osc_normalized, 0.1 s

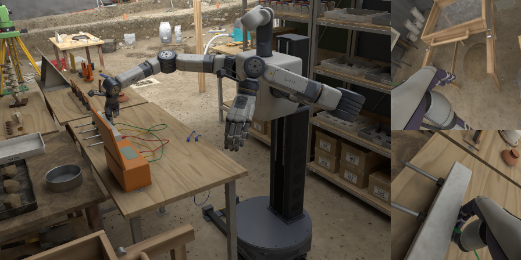R 668 -474 853, 11 24 -96, -11 -96 -25, 7, tips 11 37 123, 22 58 126, 5 60 125, -11 43 56, -22 42 51. L 479 413 1075, -8 -14 -99, -83 -53 14, 96, tips 15 12 123, 21 -106 124, 4 -106 125, -13 -107 122, -28 -104 102. Base. Camera 1071 1315 1600, -40 -81 -42, -88 47 -7

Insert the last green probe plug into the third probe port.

[0.008, -0.006, 0.003, 0.001, -0.003, -0.010, 1.00, -0.004, 0.007, -0.004, 0.000, 0.000, 0.000, 0.000, 0.000, 0.000, 0.000, 0.000, 0.000, 0.000, 0.000, 0.000, 0.000, 0.000, 0.000, 0.000, 0.000, 0.000, -1.00, 0.000, 0.000, 0.000, 0.000, 0.000, 0.000, 0.000, 0.000, 0.000, 0.000, 0.000, 0.000, 0.000, 0.000, 0.000, 0.000, 0.000, 0.000]
